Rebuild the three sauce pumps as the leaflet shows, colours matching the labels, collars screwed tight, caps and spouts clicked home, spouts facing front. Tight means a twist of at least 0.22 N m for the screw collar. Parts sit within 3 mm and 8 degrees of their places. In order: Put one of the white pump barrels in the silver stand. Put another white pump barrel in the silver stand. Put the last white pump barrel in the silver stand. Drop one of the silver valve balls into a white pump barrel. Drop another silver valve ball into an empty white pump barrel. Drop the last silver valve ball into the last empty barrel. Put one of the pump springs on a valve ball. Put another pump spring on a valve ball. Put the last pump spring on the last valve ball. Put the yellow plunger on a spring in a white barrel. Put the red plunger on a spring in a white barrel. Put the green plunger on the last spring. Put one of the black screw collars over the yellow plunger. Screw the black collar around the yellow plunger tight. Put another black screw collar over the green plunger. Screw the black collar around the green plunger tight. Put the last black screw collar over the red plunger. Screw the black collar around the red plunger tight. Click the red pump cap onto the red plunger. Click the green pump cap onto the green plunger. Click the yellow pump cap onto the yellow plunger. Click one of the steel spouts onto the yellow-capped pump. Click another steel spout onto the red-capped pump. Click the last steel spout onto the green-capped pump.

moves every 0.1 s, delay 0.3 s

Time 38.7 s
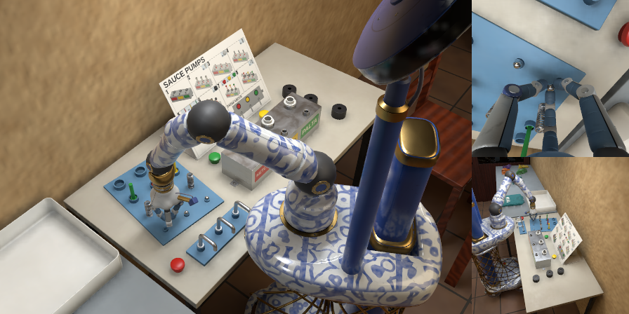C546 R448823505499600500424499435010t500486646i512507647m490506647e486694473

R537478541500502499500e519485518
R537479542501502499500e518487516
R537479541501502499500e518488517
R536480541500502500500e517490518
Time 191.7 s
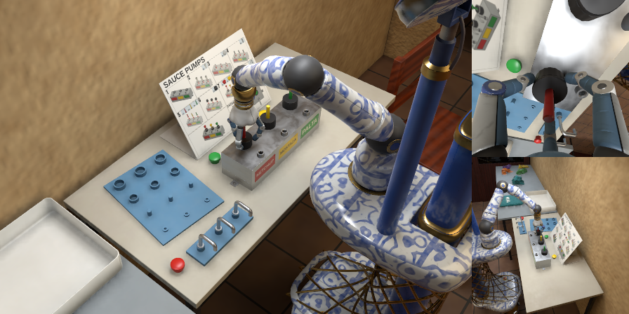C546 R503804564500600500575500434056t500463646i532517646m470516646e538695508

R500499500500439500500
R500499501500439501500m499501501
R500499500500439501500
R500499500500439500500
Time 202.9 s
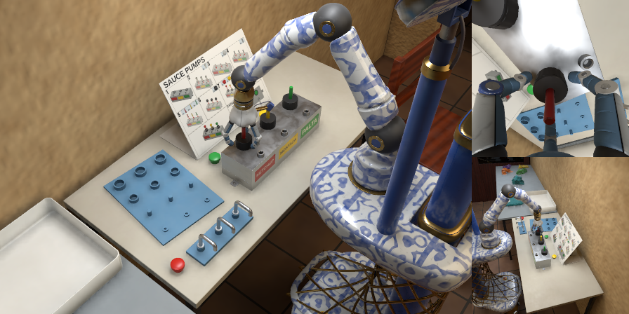C546 R502805564500600500502500400066t500459647i536520647m465521646e559685549

R500500500500438500500
R500500500500443500500
R500500500500464500500e504502507
R500500500500486500500
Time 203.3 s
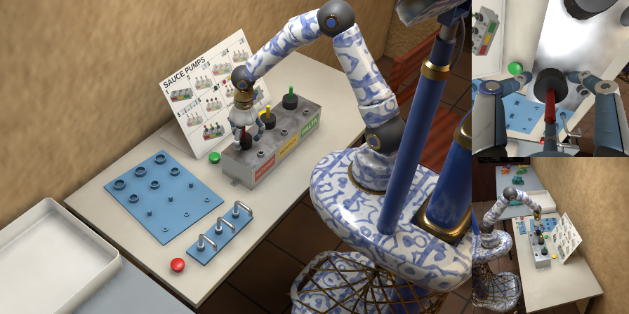C546 R503805564500600500578500438066t500459647i536520647m465521646e563687556

hold
hold
Rt500503500i497499500m502499500
R501500500500501500500t500505500i496498500m504497500
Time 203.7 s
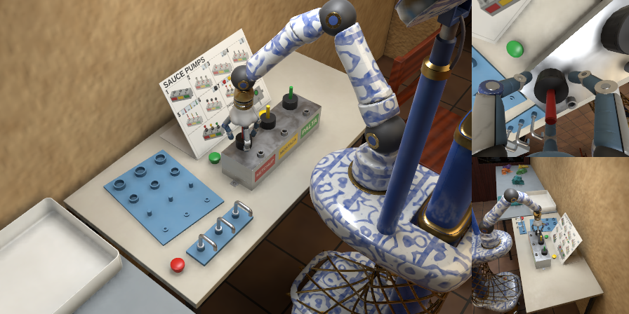C546 R502805564500600500594500467066t500459647i536520647m465521646e563688558

R500500500500502500500t500505500i496498500
Rt500505500i496497500m504497500
R500500500500502500500t500505500i496497500m504498500
R501500500500503500500t500505500i496497500m504498500
R500499500500503500500t500506500i500501500m504498500
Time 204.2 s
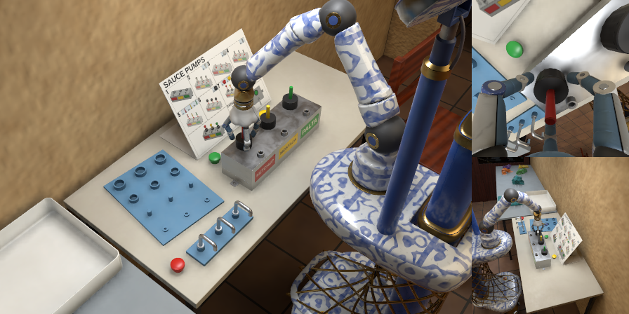C546 R502805564500600500594500465058t500463647i532519647m468518646e563688558

R500500500500504500500t500504499i495498499m504498499
R500500500500509500500t500509497i487494496m511493496
R501500500500516500500t500514495i479489492m518489493
R500500500500528500500t500516494i479489491m519488492
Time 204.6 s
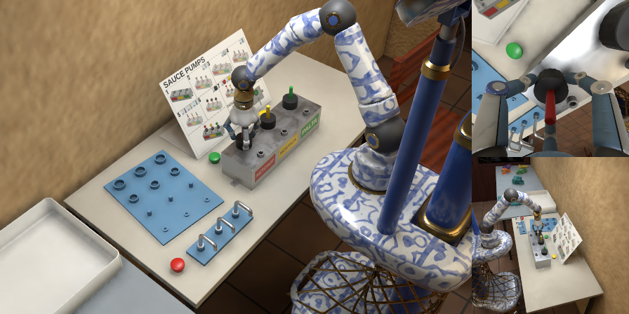C546 R502805564500600500592500461053t500467647i531517647m471517647e563688558

R500499500500540501500
R500499499500549501500i480490492
R500499499500555500500
R500499499500558500500
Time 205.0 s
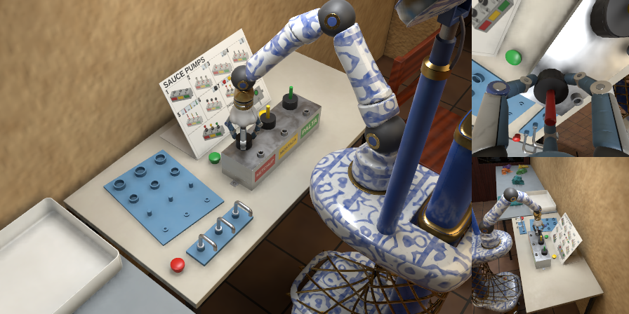C546 R503805565500600500576500435049t500469646i529516646m472516646e562687555

R500499499500559500500
R500499499500559501500
R500500499499559501500
R499499498499558500500
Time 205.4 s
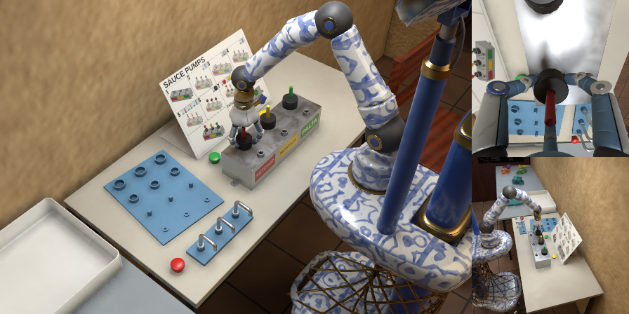C546 R503805565500600500507500400049t500468647i529516646m472516646e559685549

R499499498499558500500
R499500498500559500500
R499500498500558500500
R499499498500559500500e491500482
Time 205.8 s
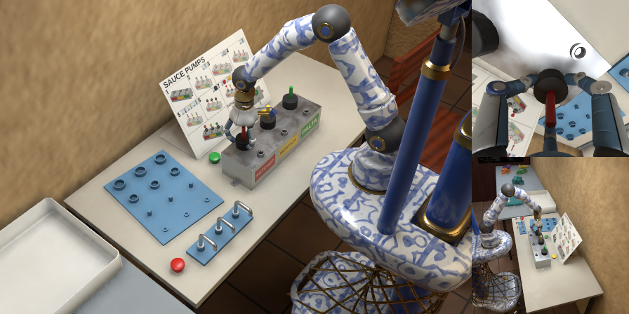C546 R503805565500600500430500429049t500468647i529516646m471516646e556684543

R499500499500558501500
R499500498500558501500i482490493m520491492
R499500499500558501500
R499500499499559500500
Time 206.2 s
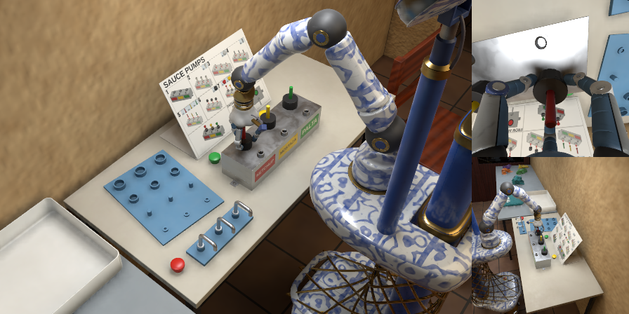C546 R503805565501600500400501505049t500468647i528516646m471515646e553684536

R499500498499559500500
R499500499500559500500
R499500498500558500500
R499500499500558500500
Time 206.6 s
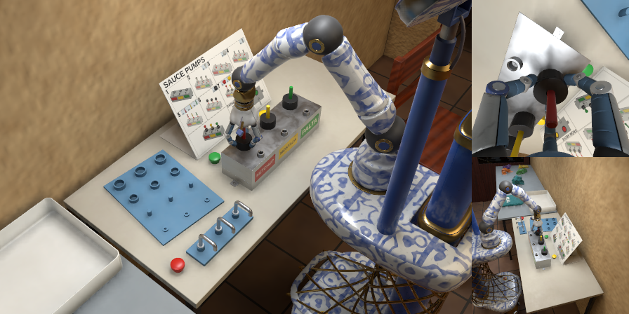C546 R503805565500600500438501578049t500468646i528516646m471516646e550685531

R499500499500558500500
R499500499500559500500e490506481
R500500499500558500500
R500500499500558500500
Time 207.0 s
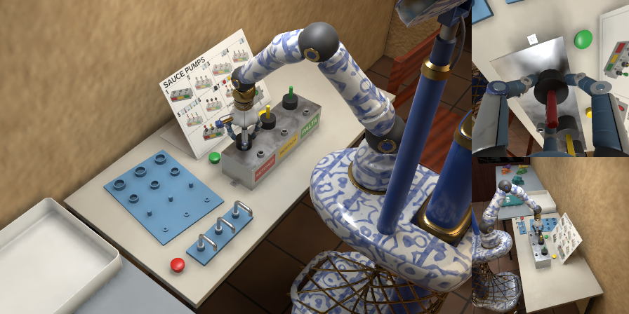C546 R503805565500600500517500599049t500469646i528517646m471517646e547687525

R500500499500558500500
R500500499500558500500
R501501499500558500500
R501501499500559499500t500514495i479491492m517487492
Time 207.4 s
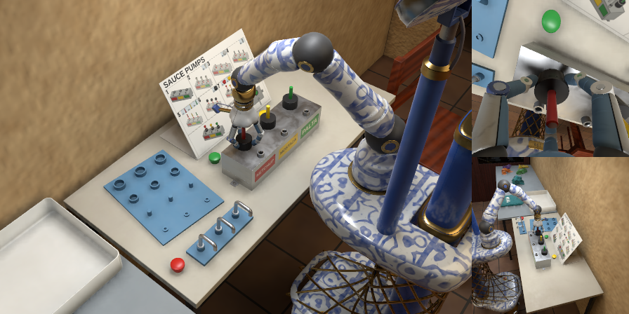C546 R503805565500600500585500552049t500469646i530516646m472518646e543689517

R501501499499559499500i476494492m514485493
R501501499499559500500i473500492m511483494
R502501499500556500500i470506492m510481494
R502500498500537499500i470513494m507474494
